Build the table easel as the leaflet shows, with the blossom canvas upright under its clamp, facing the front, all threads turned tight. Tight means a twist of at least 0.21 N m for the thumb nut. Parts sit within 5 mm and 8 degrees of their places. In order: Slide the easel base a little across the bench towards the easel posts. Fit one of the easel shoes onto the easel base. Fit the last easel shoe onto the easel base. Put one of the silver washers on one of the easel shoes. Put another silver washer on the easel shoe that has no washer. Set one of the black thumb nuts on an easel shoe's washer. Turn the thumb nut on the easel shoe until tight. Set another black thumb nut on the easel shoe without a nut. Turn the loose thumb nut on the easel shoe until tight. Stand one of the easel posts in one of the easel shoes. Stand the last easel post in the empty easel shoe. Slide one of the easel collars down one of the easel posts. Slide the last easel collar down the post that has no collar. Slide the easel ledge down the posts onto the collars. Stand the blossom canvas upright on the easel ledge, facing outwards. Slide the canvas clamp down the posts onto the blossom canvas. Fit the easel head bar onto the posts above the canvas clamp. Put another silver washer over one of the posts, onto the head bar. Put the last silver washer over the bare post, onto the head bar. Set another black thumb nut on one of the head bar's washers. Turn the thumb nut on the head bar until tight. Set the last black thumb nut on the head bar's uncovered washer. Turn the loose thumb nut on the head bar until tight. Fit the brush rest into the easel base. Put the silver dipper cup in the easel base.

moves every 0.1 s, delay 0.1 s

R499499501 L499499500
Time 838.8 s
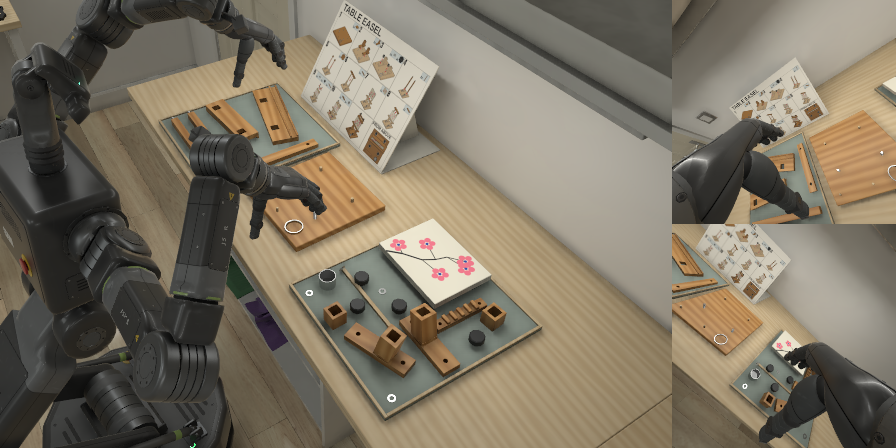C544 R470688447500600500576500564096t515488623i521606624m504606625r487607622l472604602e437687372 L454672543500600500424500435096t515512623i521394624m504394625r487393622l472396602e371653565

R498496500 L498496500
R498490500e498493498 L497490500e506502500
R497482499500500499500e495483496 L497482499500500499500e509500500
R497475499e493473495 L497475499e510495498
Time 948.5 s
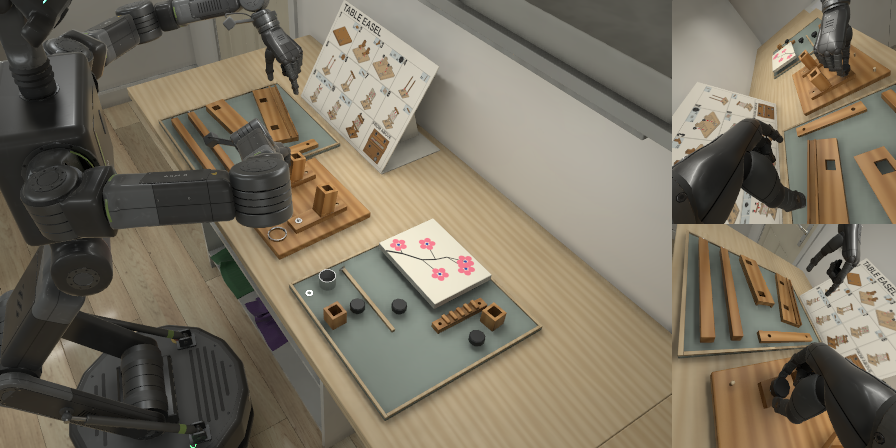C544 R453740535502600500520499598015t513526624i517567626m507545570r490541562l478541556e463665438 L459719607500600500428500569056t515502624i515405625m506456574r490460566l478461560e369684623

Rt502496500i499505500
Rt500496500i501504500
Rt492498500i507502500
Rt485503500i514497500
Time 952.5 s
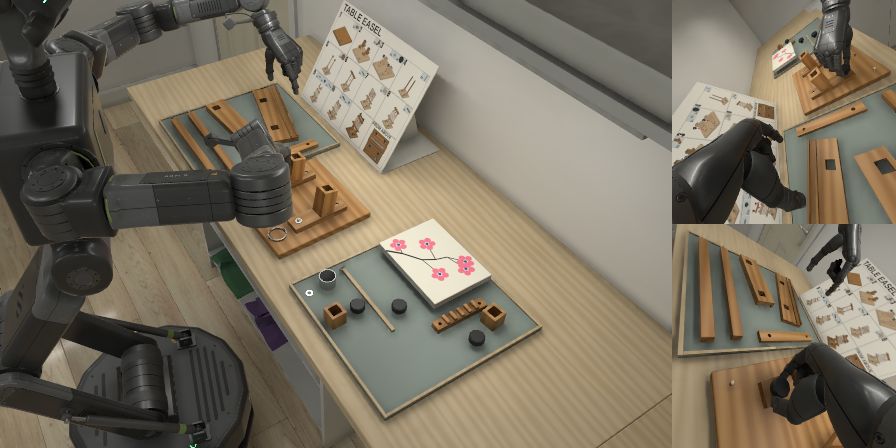C544 R453740535502600500520499598016t515525624i515567625m507545570r490541562l478541556e463665438 L459719607500600500428500569056t515502624i515405625m506456574r490460566l478461560e369684623

Rt499497500i502503500
Rt491499500i509501500
Rt484504500i515496500
Rt483508500i516492500
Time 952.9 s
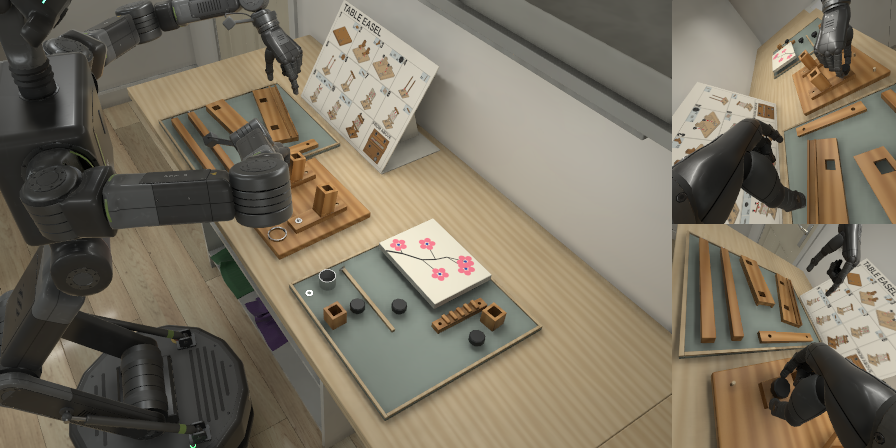C544 R453740535502600500520500598022t514521624i518571625m507545570r490541562l478541556e463665438 L459719607500600500428500569056t515502624i515405625m506456574r490460566l478461560e369684623

Rt489509500i509491500
Rt499510499i501491499
Rt506511499i495490498
Rt509510499i494490498
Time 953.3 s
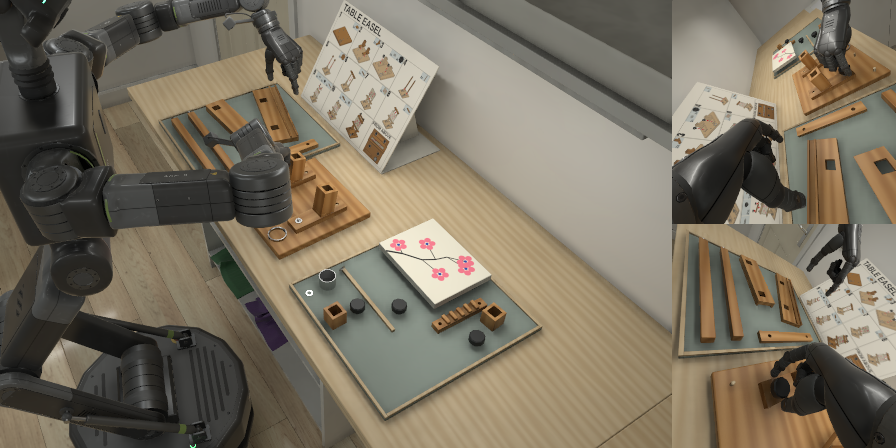C544 R453740535502600500520500598007t498531624i533561625m507545570r490541562l478541556e463665438 L459719607500600500428500569056t515502624i515405625m506456574r490460566l478461560e369684623

Rt509506500i495493498
Rt509505500i494494498
Rt510505499i493495497
Rt511505498i493495497
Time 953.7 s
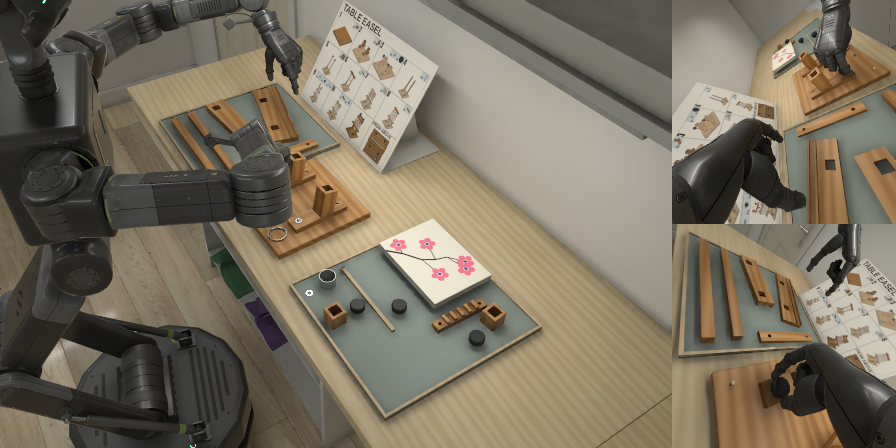C544 R453740535502600500520500598006t500532624i530560626m507545570r490541562l478541556e463665438 L459719607500600500428500569056t515502624i515405625m506456574r490460566l478461560e369684623

Rt513506498i493494497
Rt513507498i493493497
Rt512509498i492492498
Rt511510497
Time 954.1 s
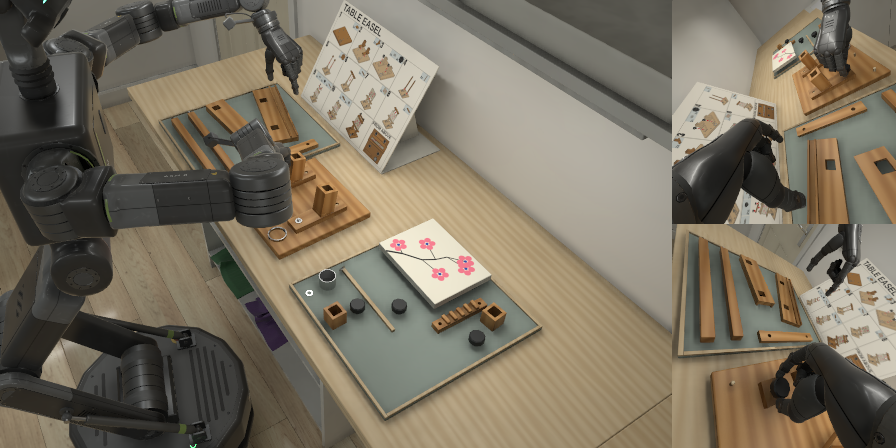C544 R453740535502600500520500598014t508527624i522565625m507545570r490541562l478541556e463665438 L459719607500600500428500569056t515502624i515405625m506456574r490460566l478461560e369684623

Rt509511497
Rt504499500i498501500
Rt503496500i499504500
Rt501496500
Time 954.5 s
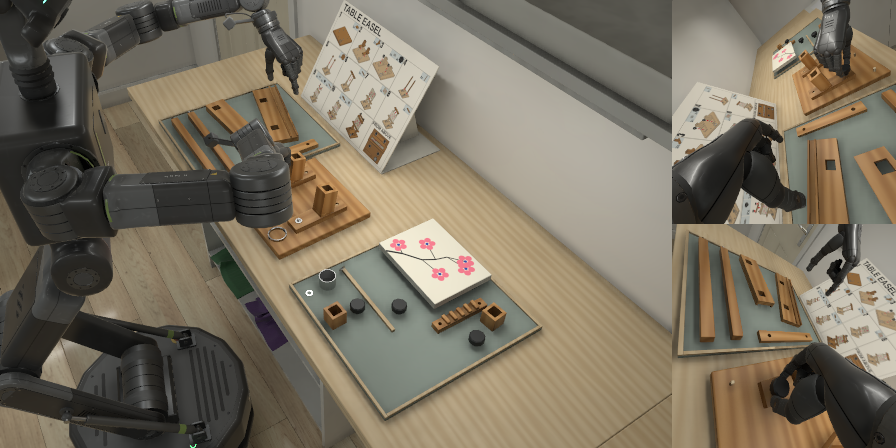C544 R453740535502600500520499598016t515525624i515567626m507545570r490541562l478541556e463665438 L459719607500600500428500569056t515502624i515405625m506456574r490460566l478461560e369684623

Rt494498499i505502499
Rt486502500i513498500
Rt482507500i517494500
Rt487509500i513492500
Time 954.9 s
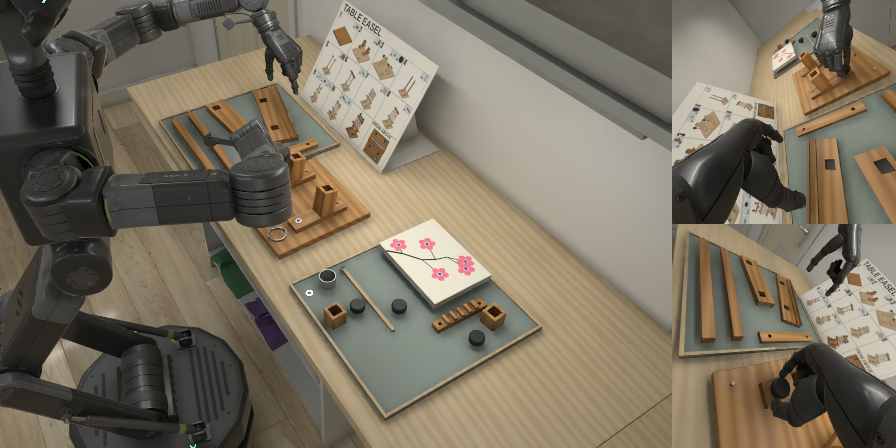C544 R453740535502600500520500598020t510522624i521570626m507545570r490541562l478541556e463665438 L459719607500600500428500569056t515502624i515405625m506456574r490460566l478461560e369684623

Rt495509500i504492499
Rt504510499i497491498
Rt508511499i494490497
Rt509506500i495493498
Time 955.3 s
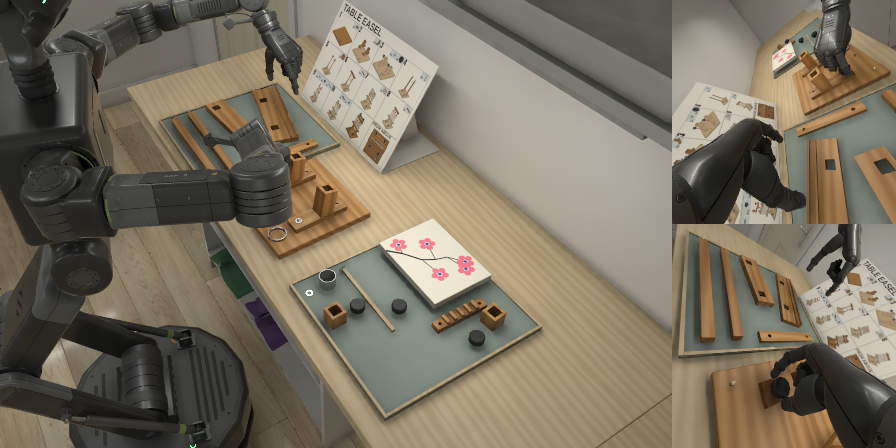C544 R453740535502600500520500598005t499532624i532560625m507545570r490541562l478541556e463665438 L459719607500600500428500569056t515502624i515405625m506456574r490460566l478461560e369684623

R499499499i495494498
Rt510505499i494494498
Rt510505499i493495498
Rt512506498i492495497
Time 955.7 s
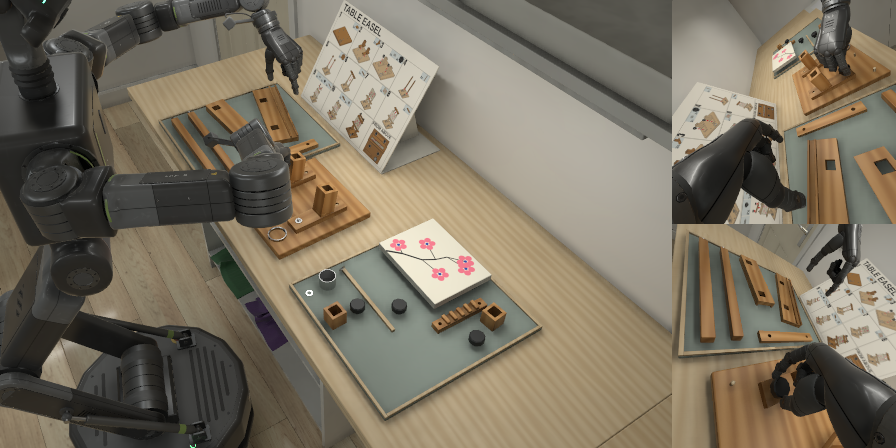C544 R453740535502600500520500598007t501531624i529561625m507545570r490541562l478541556e463665438 L459719607500600500428500569056t515502624i515405625m506456574r490460566l478461560e369684623

Rt513507498i492494497
Rt513508497i493493497
Rt512509498i494491498
hold
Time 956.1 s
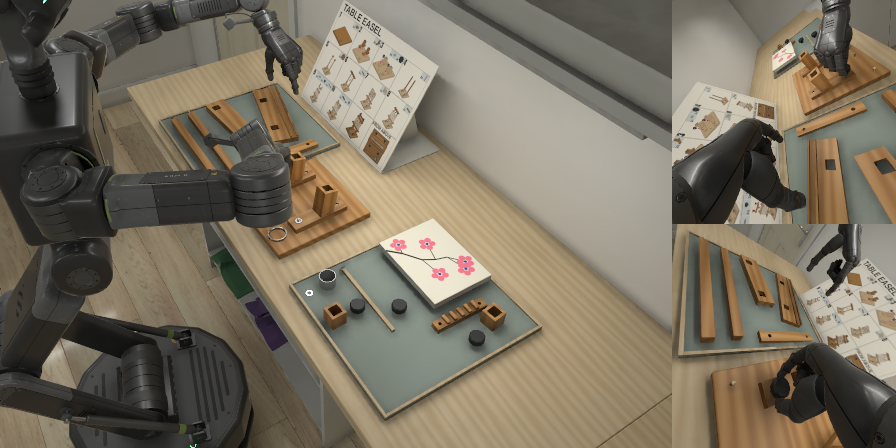C544 R453740535502600500520500598014t509526624i520566625m507545570r490541562l478541556e463665438 L459719607500600500428500569056t515502624i515405625m506456574r490460566l478461560e369684623

Rt505500500i497501500
Rt503497500i498503500
Rt503496500i499504500
Rt498497500i503503500
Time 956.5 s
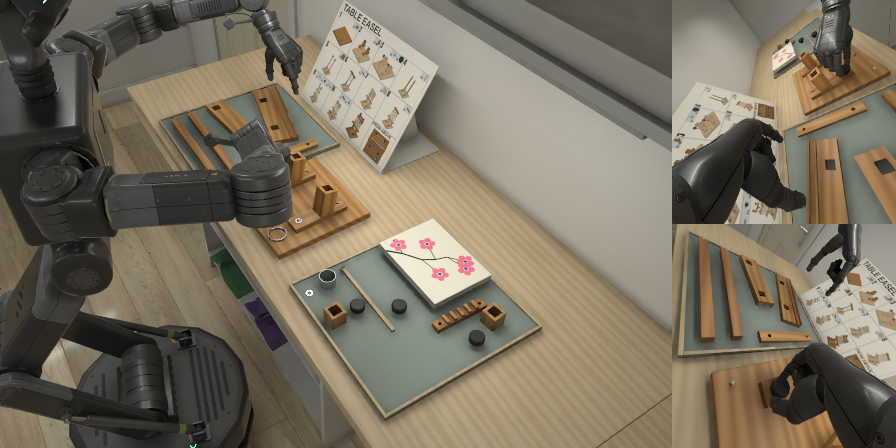C544 R453740535502600500520499598018t516524624i515568626m507545570r490541562l478541556e463665438 L459719607500600500428500569056t515502624i515405625m506456574r490460566l478461560e369684623

Rt489500500i510500500
Rt483505500i516495500
Rt483509499i515492499
Rt491509499i508492499
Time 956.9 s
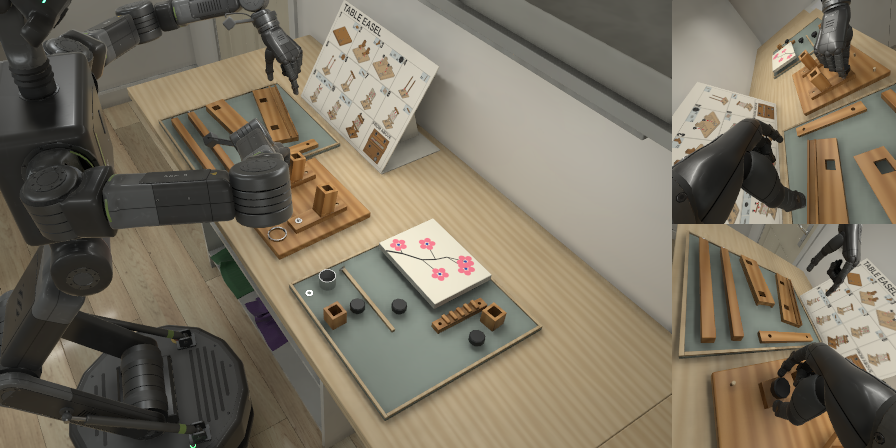C544 R453740535502600500520500598019t506523625i525569626m507545570r490541562l478541556e463665438 L459719607500600500428500569056t515502624i515405625m506456574r490460566l478461560e369684623

Rt501510500i500491499
Rt507510499i494490498
Rt509510499i494490498
Rt509506500i495494498
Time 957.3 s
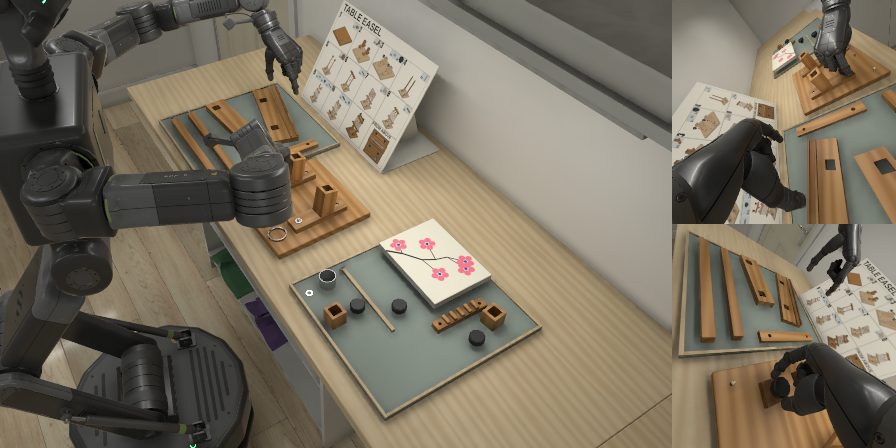C544 R453740535502600500521500598005t498532624i531559625m507545570r490541562l478541556e463665438 L459719607500600500428500569056t515502624i515405625m506456574r490460566l478461560e369684623

Rt510506500i495494498
Rt511506499i494495497
Rt512506498i493495497
Rt513507498i492495497
